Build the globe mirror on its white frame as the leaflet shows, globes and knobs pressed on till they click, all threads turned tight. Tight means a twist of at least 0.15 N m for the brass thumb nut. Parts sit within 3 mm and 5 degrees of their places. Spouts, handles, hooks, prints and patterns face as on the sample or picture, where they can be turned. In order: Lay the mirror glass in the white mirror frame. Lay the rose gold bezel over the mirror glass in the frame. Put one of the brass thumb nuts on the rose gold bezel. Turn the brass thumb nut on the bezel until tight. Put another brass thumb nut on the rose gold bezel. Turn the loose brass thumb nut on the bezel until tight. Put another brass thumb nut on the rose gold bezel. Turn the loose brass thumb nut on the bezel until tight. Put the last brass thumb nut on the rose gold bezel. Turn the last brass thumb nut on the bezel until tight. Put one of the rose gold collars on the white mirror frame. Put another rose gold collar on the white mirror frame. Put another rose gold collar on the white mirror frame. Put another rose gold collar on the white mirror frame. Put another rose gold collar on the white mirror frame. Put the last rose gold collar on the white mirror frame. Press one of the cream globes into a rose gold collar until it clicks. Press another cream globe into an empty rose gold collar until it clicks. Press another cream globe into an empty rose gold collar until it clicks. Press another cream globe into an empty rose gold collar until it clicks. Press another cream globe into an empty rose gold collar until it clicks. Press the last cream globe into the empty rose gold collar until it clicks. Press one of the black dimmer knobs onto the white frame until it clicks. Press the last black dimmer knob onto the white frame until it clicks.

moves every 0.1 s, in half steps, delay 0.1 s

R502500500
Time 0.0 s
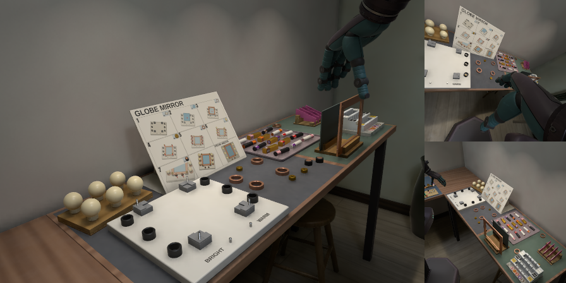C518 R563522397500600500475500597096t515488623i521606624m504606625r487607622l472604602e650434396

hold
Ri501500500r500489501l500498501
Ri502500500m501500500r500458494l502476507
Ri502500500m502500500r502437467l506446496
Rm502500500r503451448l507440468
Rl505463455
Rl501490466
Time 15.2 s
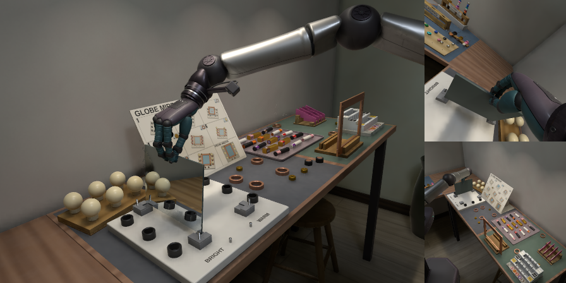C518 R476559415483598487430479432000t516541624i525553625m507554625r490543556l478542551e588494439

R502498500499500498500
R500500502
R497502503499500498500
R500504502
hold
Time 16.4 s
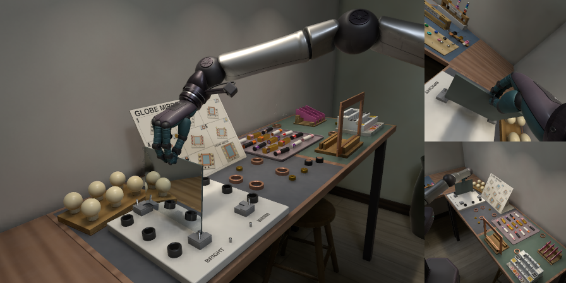C518 R476560416484598485430479432000t516541624i524553625m507554625r490543556l478542551e587496438

R517508515492498506500t500499500i500501500m500501500
R522512520489498510500t500497500i500503500m500503500
R524518521486496513500t500496500i500505500m500505500
R524520521486496515500t500484499i501516500m500517500r500498504l501498503
R524522521486496515500t500469498i500526500m500526500l500499503
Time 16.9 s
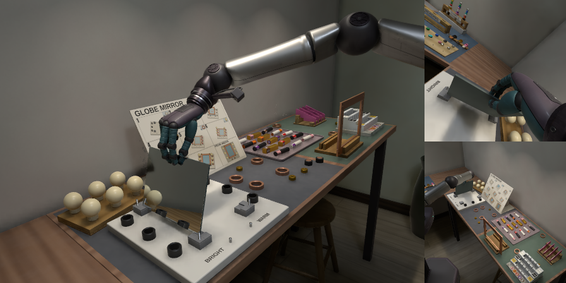C518 R479563420477595477433468433023t516528624i525566626m507567625r490542558l478541552e591499446

R524522521486496515500t500466497i499523500m500522500r500498507l501498505
R525524523486496513500t500473496r500500504l500499503
R525526523486496513500t500485497r500500504
R527530525487496511500t501496499l500500502
R528534526489494510500t500502500r500500502
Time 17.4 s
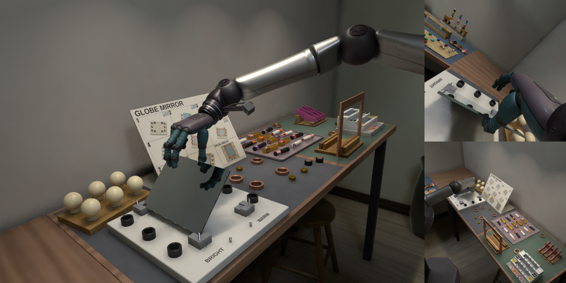C518 R483568424470590469438457434075t516494621i524584626m507584625r490541564l478540556e597506455

R528540526492496506500t499506501r500500502
R525540523495498505500t499508501l500500502
R519530515t499507501r500499501
R511516507498500501500t499506501l501500501
hold
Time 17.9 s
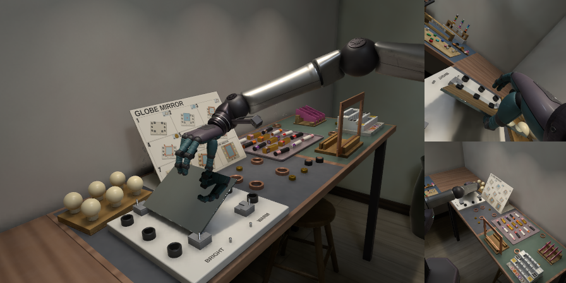C518 R487575428468588464441452435066t515503622i524584626m507584625r490540566l478540559e600513460

R502498499t499504500
Rt499503500
Rt499503501
R502498499t499503501
R509508504500500502500t500504501
R515520512497500503500t500505500
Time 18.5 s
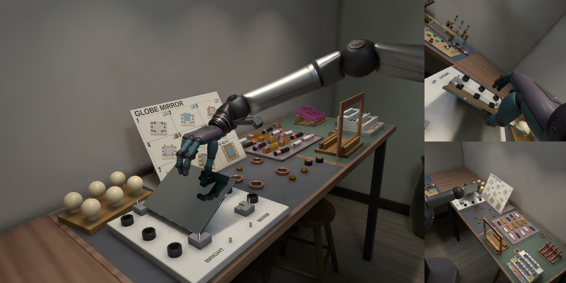C518 R487576429467587464441451435063t514506623i524584626m507584625r490540566l479540559e600513460

R522532520t500505500
R524538521t501505500
R522540520502500500500
R517540515503500497500
R512538509505500495500
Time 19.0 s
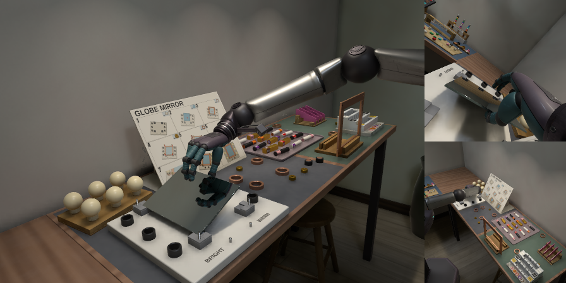C518 R491584433467587463442450436059t515510623i524584626m507584625r490540566l479540559e603518463

R509536506508500494500t500502501
R506534501513500491500
R502530499516500487500
R501526496519500484500
R499522496519500484500
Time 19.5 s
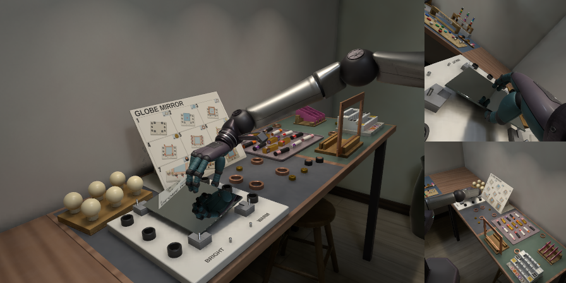C518 R492591434473592471438460432059t515510624i524584626m507584625r490540566l479540559e600518460

R499518496517500484500
R501516496516500487500
R501512496513500489500
R502506499510500492500
R504502501508500494500
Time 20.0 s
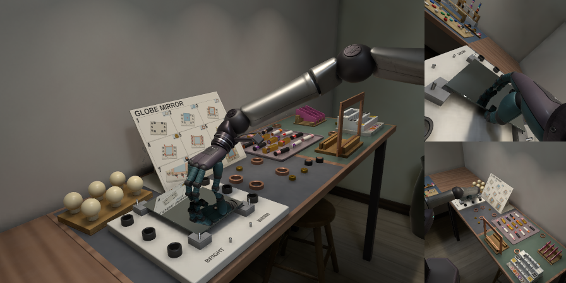C518 R492595434482596480435473429060t515509624i524584626m507584625r490540566l479540559e596515456

R506498501t501502500m499500500
R509498504
R512498509
R514498512
R514498510t500502500
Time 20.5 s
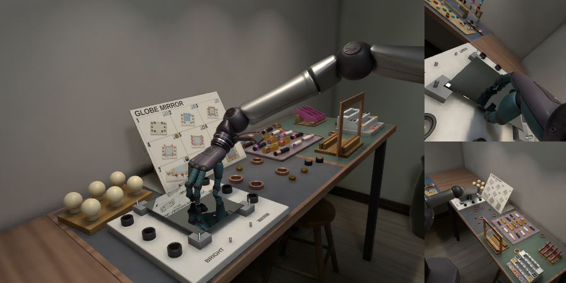C518 R493595435483597482435475428059t516510624i524584626m506585625r490540566l479540559e596514456

Rt499499500
hold
R504498501
hold
hold
hold
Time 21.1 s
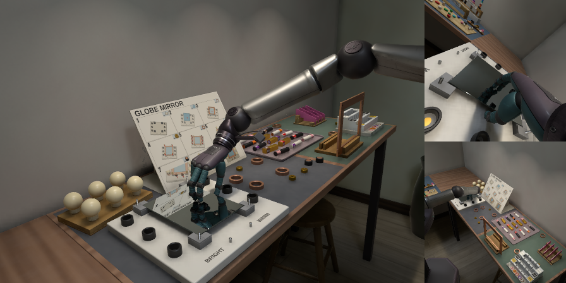C518 R494595436483597482435476428059t515510624i524584626m506585625r490540566l479540559e597513457

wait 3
R502492499t500512500i500489500m500488500
R504484499
R519464505500504498500t500511500i500488500m500488500
R542446515502510499500t500498500m500495500e536428522
R572434527502520499500i500494500m500495500e569400538
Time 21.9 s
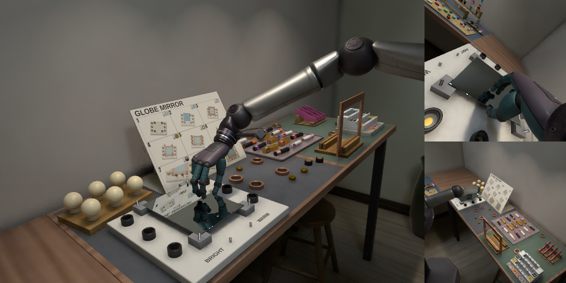C518 R498590438484597483432476430036t515519625i524570626m506570625r490540566l479540559e600508459

R600434536503528497500t500504499i500497499m500498499
R619438543503532497500t501520496i499491498m500493498r500501498l500500499
R628444547503534495500t500506500i500499500m500498500r499500500l500499501
R630450550503536495500t500502501
R629454552503536495500t501507498i500496499m500496499r500500499l500500499
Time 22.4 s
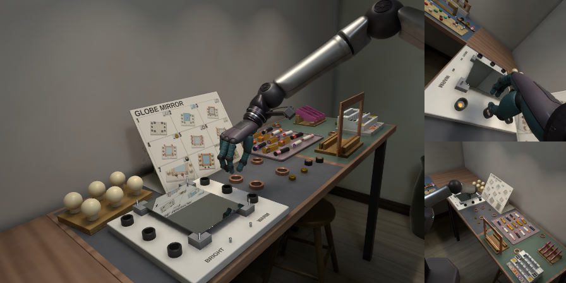C518 R522578448483598490417480448023t515528624i524566625m506566625r490540566l479539560e622485467

R628456557501536494500t500499500i500501500m500501500r501500500l500501500
R627458561501536494500t500498501
R626458565501536494500r500500501l500500501
R625460567501536494500m500501501
R622460571501536494500
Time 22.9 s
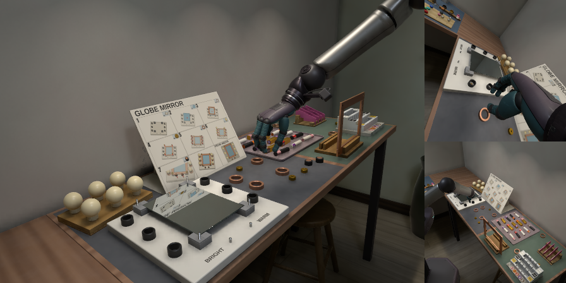C518 R547569462484599495406483471024t515528625i524566625m506567625r490540566l478539560e647469466

R620460572501536494500
R619462576502536492500
R618462578500536492500e575442447
R616462579500536494500e566446443
R615464583500536494500e560452443
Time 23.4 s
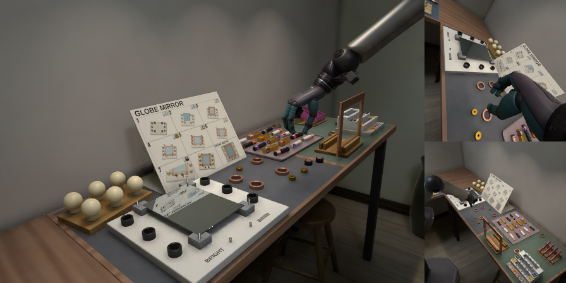C518 R572561478488599499401488497024t515528625i524566625m506567625r490540566l478539560e666457457

R614466585500536494500
R614466587500536494500
R612466586500536494500
R610466588500536494500
R609466592500538494500
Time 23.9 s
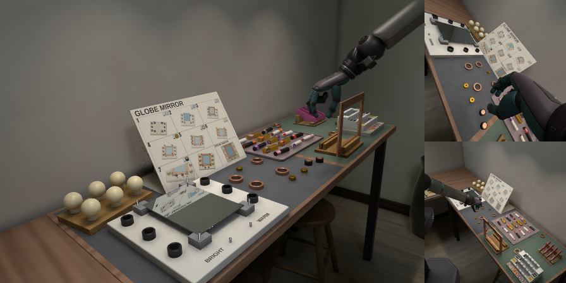C518 R595555496492600502403492523024t515528625i524566625m506567625r490540566l478539560e676450446

R608468596500538494500
R605470599498536493500
R602470601498536493500
R597472603497536495500
R596474607499536496500
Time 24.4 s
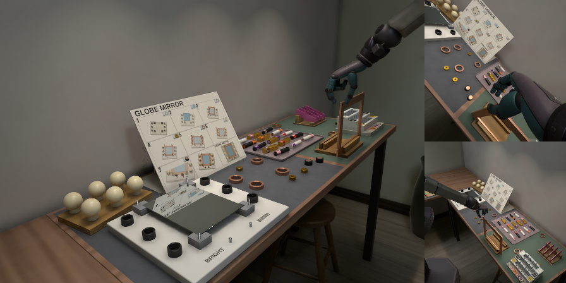C518 R614549515496600501411496545024t515528625i524566625m506567625r490540566l478539560e677448442

R594480609497536495500
R590486608497536495500
R579500595499530496500
R565512577499522496500
R543514548
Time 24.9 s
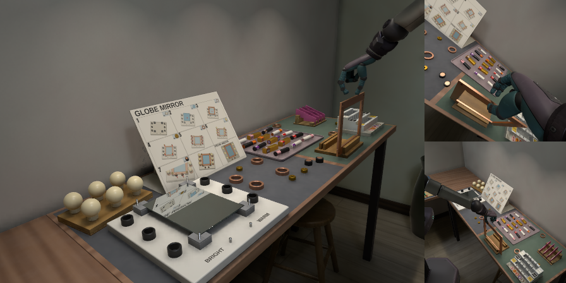C518 R633548538499600500424500565024t515528625i524566625m506567625r490540566l478539560e676452448

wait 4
R500498498
hold
R499498498
hold
hold
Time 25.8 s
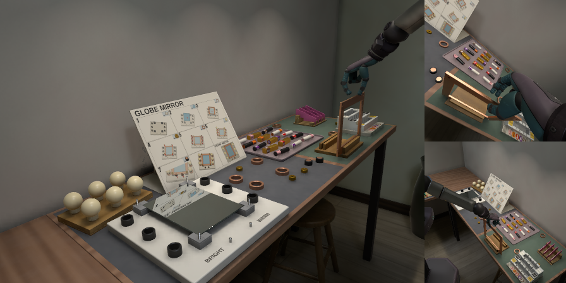C518 R634549540500600500425500566024t515528625i524566625m506567625r490540566l478539560e677453450

R499498498
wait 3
R500516498
R500530498
R499540498
R500536498
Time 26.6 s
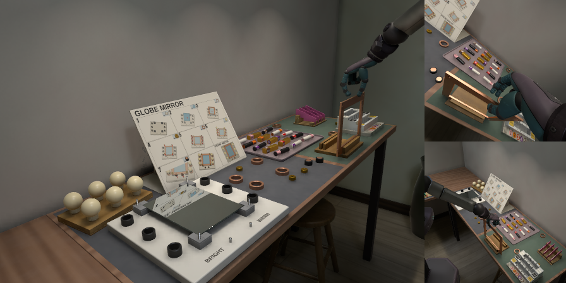C518 R634553540500600500425500566024t515528625i524566625m506567625r490540566l478539560e677455452

hold
R500510498
hold
hold
hold
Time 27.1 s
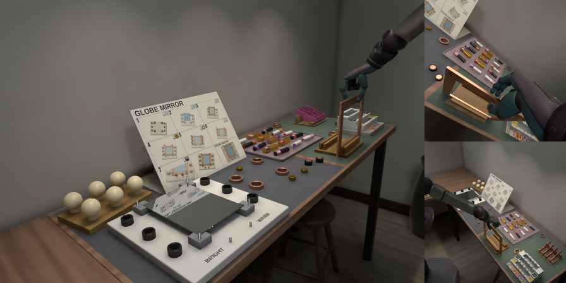C518 R634556540500600500425500566024t515528625i524566625m506567625r490540566l478539560e678456453

Rt500506500i500496500m500495500
hold
Rt500506500i500495500m500495500
Rt500505500i500495500m500495500
Rt500505500i500495500m500495500
Rt500505500i500495500m500494500
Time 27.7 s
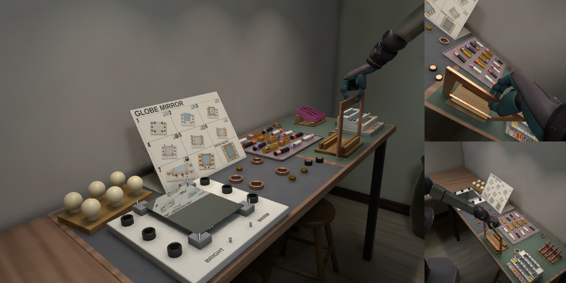C518 R634556540500600500425500566008t515536625i524559625m506559626r490540566l478539560e678456453

Rt500505500i500495500m500494500
Rt500501500i500495500m500499500
Rt500510497i499496499m500496498
Rt503527488i498490495m499488493r500500498l501500498
Rt505540478i496482491m499481489r500500497
